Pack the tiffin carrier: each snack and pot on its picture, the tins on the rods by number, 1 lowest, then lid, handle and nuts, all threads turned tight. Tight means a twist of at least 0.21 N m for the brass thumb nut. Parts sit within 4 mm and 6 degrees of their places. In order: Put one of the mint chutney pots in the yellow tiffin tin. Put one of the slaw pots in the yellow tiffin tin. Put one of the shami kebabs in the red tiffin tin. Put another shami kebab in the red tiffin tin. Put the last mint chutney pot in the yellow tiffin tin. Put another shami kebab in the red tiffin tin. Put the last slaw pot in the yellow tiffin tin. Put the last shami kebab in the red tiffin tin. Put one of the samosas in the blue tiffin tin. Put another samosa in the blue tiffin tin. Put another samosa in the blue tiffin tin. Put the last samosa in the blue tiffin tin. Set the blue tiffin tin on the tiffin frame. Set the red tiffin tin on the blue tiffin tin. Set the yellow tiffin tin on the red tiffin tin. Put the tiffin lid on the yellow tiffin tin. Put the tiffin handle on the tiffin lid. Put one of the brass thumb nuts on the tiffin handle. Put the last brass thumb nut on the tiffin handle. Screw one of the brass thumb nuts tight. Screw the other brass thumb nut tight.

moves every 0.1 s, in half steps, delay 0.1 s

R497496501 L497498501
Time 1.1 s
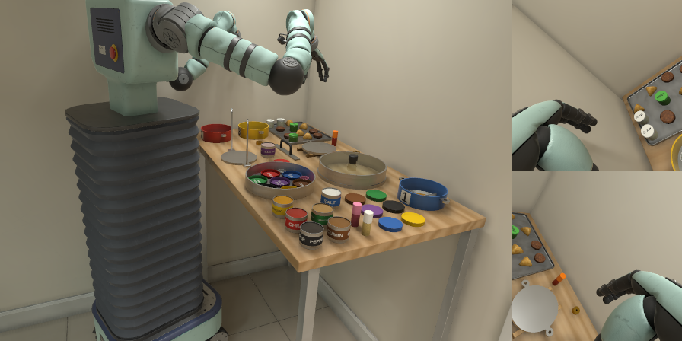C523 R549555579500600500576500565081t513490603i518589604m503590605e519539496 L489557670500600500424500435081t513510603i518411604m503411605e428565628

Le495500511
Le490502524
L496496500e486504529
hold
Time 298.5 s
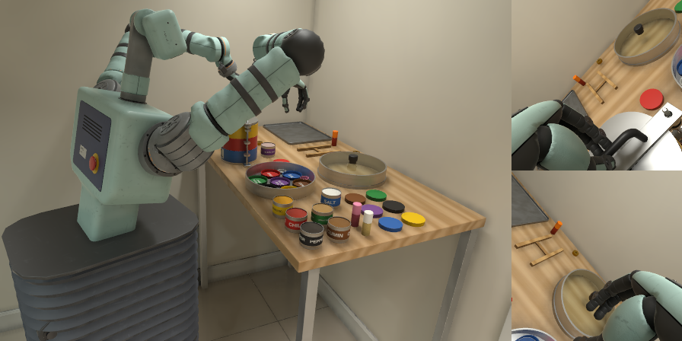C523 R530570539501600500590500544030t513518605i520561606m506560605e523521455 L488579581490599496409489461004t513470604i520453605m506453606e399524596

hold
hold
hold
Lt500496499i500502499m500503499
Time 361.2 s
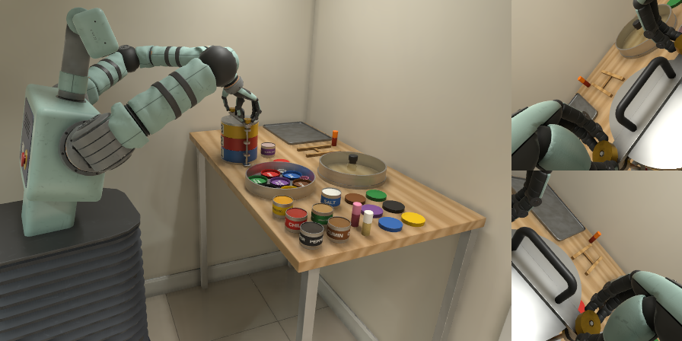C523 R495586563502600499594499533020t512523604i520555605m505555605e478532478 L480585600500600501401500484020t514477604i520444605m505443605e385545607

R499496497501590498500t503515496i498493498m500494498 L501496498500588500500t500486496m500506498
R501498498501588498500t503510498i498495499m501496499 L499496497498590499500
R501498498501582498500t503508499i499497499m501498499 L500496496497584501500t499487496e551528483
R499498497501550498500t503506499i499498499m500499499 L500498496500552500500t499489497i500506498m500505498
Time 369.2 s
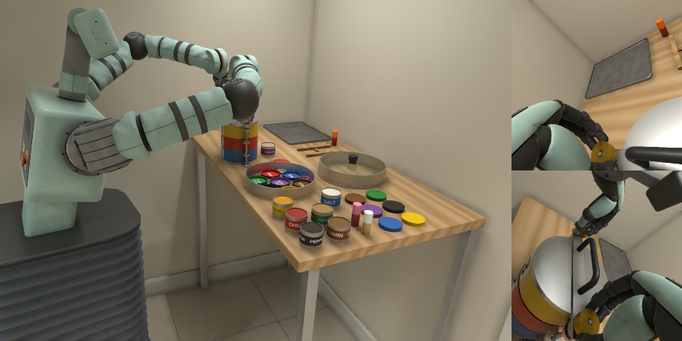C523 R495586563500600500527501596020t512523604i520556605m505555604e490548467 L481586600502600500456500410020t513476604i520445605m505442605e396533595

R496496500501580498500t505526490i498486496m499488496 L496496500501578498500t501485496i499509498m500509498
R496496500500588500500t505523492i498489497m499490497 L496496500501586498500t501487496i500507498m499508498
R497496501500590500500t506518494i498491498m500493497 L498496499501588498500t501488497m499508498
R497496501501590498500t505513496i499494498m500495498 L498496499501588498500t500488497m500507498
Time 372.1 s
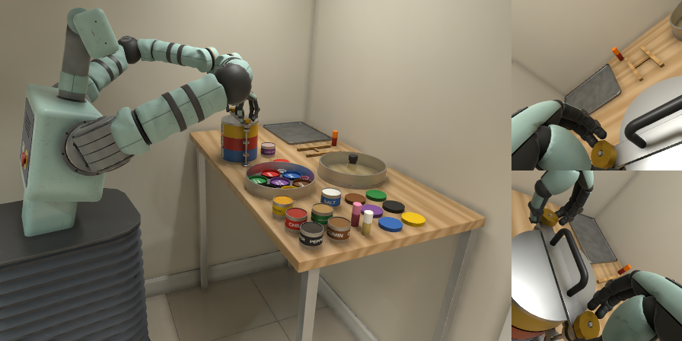C523 R495586563501600499557500582034t513516604i520562605m505562605e487542469 L481586600503600497429500429034t513484605i520437605m506438605e389536601

R501498498502448501500 L499496497499448502500
L497494498502480501500
hold
hold
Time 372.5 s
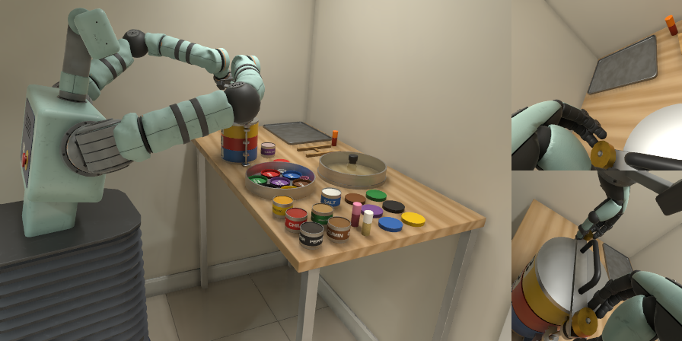C523 R495586563501600500520500598034t513516604i520562605m505563605e491550467 L481585600504600498463499407034t513484605i520437605m506438605e397530593

R497498498
hold
Rt499505500i500496500m500496500 L501498498501500503500t500494500i500506500m500505500
R496498500 L502498501503500507500
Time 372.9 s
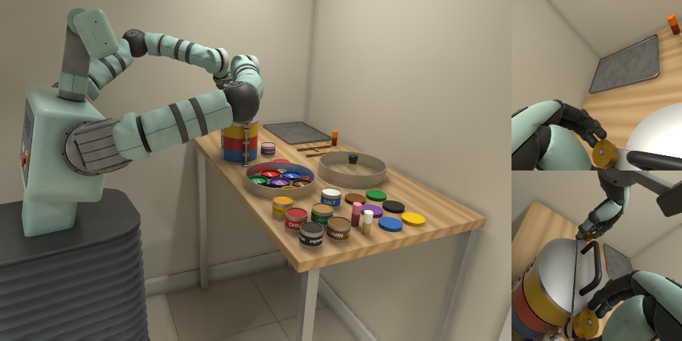C523 R495586563501600500521500598034t513516604i520562605m505563605e491550467 L481585600503600498464500407034t513484605i520437605m506438605e397530593

R494498499m500496500 L500500500503502507500t500494500i500506500m500505500
Rt500504500i500497500m500496500 L498498499t500495499i499503499m500503499
R497496498500502500500i500497500 L498496499500504500500t501484496i499507498m499507497
R498496499500506500500t501513497i500495499m500495498 L498496499500506500500t502479493i498509497m499510496
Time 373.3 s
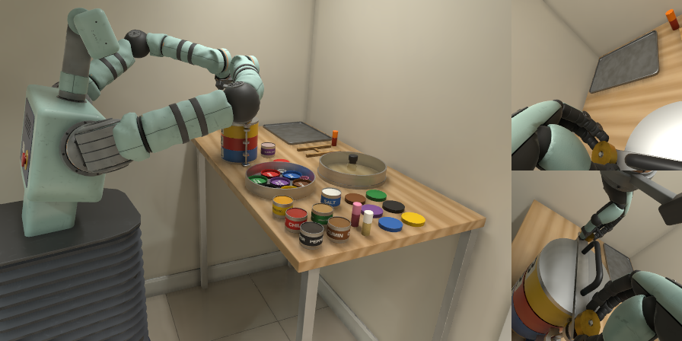C523 R495586563501600500521500598025t512521604i520558605m505558605e491550467 L481586601500600500463499407024t513479605i520444605m506442605e399531592

R498498499500516500500t503526490i499489497m500489495 L497496498500514500500t502481494i499508498m500509497
R498498499500528500500t504533485i498485495m500486494 L498496499500526500500t502481494i499508498m500509497
R496496500500546500500t504529487i498487496m499488495 L498496499500546500500t501483495
R497496501500568500500t505528488i498486495m499487495 L498496499500570500500t501485495i499507498m500508497
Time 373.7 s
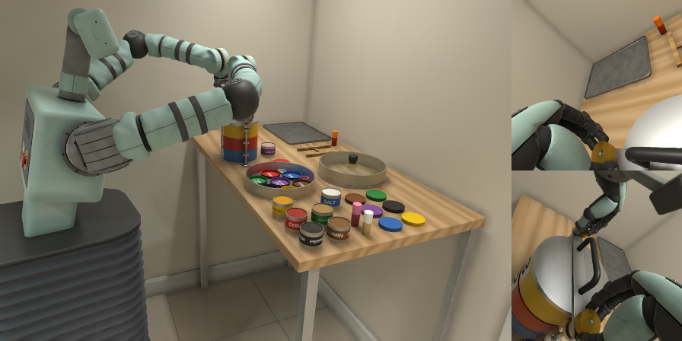C523 R495586563500600500533500595020t512524604i520557605m505555604e490548467 L481586600499600500452499412020t513477604i520445605m505443605e396532595

R497496501500584500500t505525491i498487497m499488496 L497498501498584499500t500487496i499506498m500507498
R497496501501590498500t505521492i499489497m500491497 L497498501498588499500t500488497i499505499m500506499
R497496501501590498500t504518494i499492498m500493498e443454564 L498496499500588500500m500506498
R500496500501590498500t504513496i500494498m500495498 L498496499500588500500
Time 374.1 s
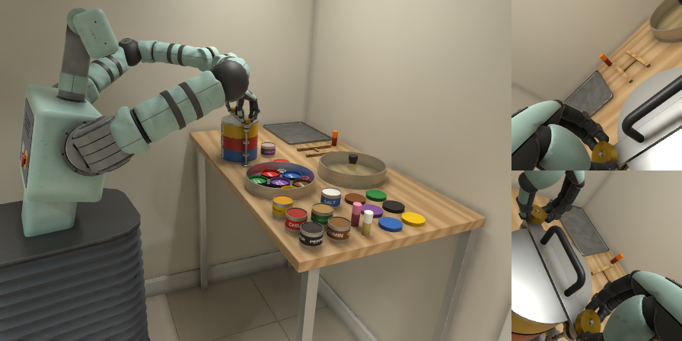C523 R494586563500600500574500567020t511524604i519557605m505555604e483538474 L481586600499600500415499447021t513477604i520445605m505443605e387540604

R500496500501590498500t504510498i499496499m500497499 L500498500498588499500t500488497i500504499m500505498
R500498500501592498500t504508498i499497499m500498499 L500498500498588499500t499490498i500503499m500504499
R501498498500592500500 L501496498500588500500t499492498m500503499
R501498498500590500500t504513497i500496499m500497499 L501498498500590500500t498493498i499503499
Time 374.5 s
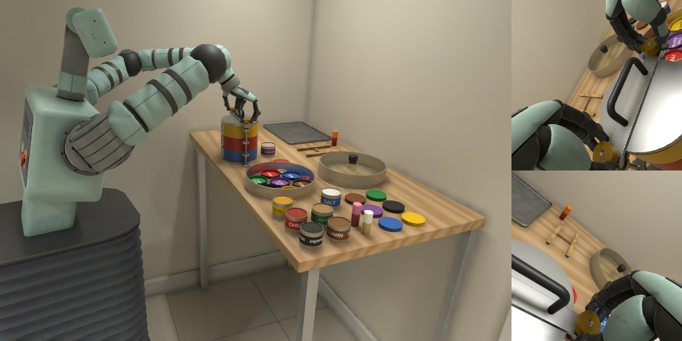C523 R494586563500600501600500496021t511522604i520556605m505555604e469532489 L481586601499600501402499519021t514478605i520445605m505444605e386550608

R499496497501568498500t504517496i500494499m500495499 L500498496498570499500t498494498i499503499m501503499
R499496497499532497500t504521494i499492498m500493498 L500498496498534499500
Rm500492497 Lt498491498i499504499m500504499
Rt504518494i499491497 Lt498486497i499506499m500506498
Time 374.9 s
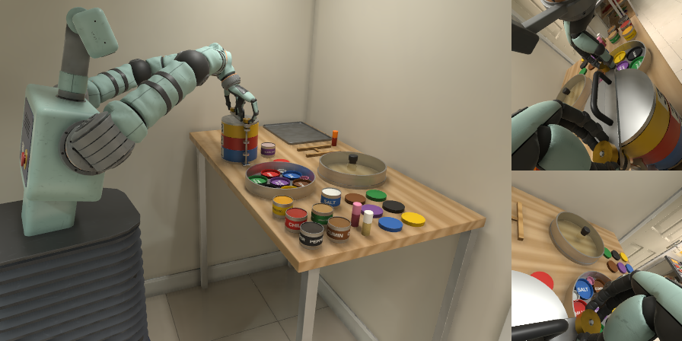C523 R494586563501600500587499450021t512523604i520557605m505556605e459537501 L481586601501600500422501563022t514478604i520444605m506443605e394556606

Rt504516495i499491498m500493498 Lt498484495i499507498m500507497
Rt504515496i499492498 Lm500507497
Rt502508498i499496499m500497499 L500496496502498501500t499492498i500503499m500504499
R499498497502498501500t500501500i499500500m500500499 L500496496502496501500t500501500i500499500m499500500
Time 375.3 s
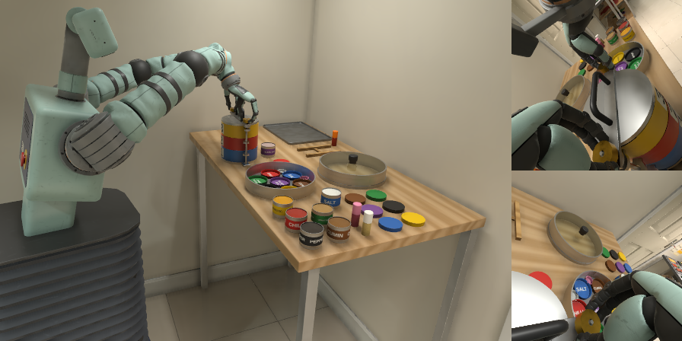C523 R494586563501600500587499450020t512523604i520557605m505556605e458538501 L481586601501600500423500563020t513477604i520445605m506443605e394556606

R499498497502490501500t500499500i500501500m500501500 L500496496499490502500m500499500
R499496497500480500500t500499500i500502500m500502500 L500496496499482502500t500501500i499498500m500498500e490490501
R500498496500460500500t501499500i500502500m500502500 L499498497500460500500t500501500i500497500m500497500
R500498496500432500500t501498500i500503500m500503500 L498496496500432500500t500502500i500497500m500496500
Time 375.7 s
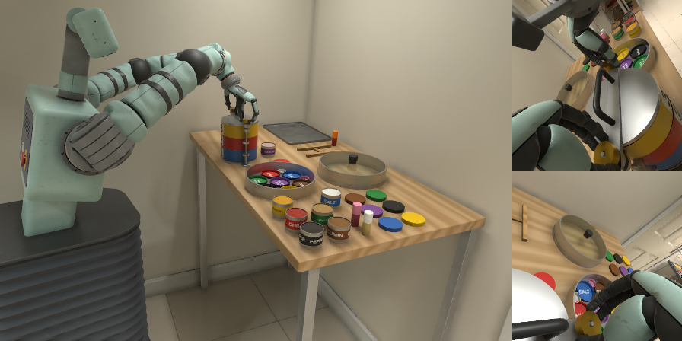C523 R494586563501600500590499457024t511521605i519558605m505557605e460536499 L481586601500600500418500557025t513480605i520443605m505442605e392555607

R500496496500414500500t501495500i500504500m500504500 L499496494500416500500t500504500i500495500m500496500
R499496494501410503500i501502500 L500496493500410500500
R499496494501408503500 L499496494500410500500
R500496496500408500500i500501500m501501500 L499496497500410500500
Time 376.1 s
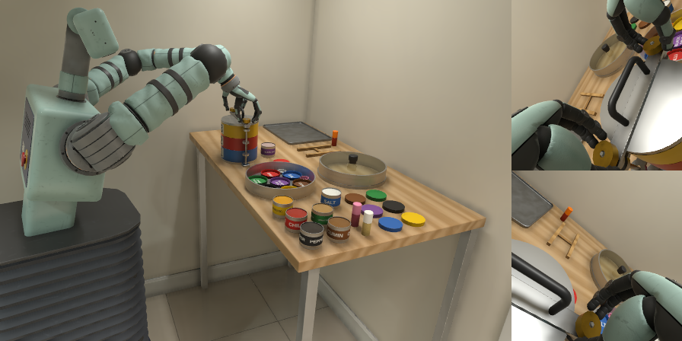C523 R494586563500600500599500515032t512517605i520562605m505561605e473532484 L481586601499600500400499501032t513483605i520438605m505438605e385547608

R501498498500408500500t501500500 L499496497498408499500e527452468
R501498498499408502500 L499496497498408499500
R499498497501408503500 L498496499500408500500
R500498496501408503500m500501500 L499496497502408501500
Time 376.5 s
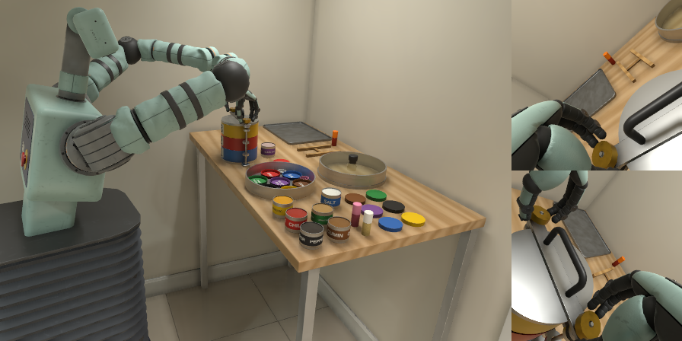C523 R494586563501600499566500575034t513516605i520563605m506562605e486541471 L481586601500600499422500437034t513484605i520437605m505438605e389536601

R502498497502428501500 L499496497502428501500
R501498498502466501500 L499496497500466500500
L497496498500492500500
R494496501500500500500
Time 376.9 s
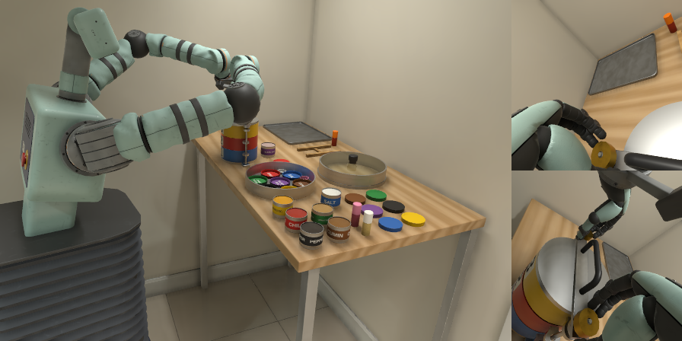C523 R495586563500600500521500598034t513516605i520563605m506563605e491550467 L482586600501600499462500407034t513484605i520437605m505438605e398531593

hold
R499498497
Rt500503500i500498500m500498500 Lt500496500i500502500m500503500
Rt500505500i500496500m500496500 Lt500494500i500504500m500505500
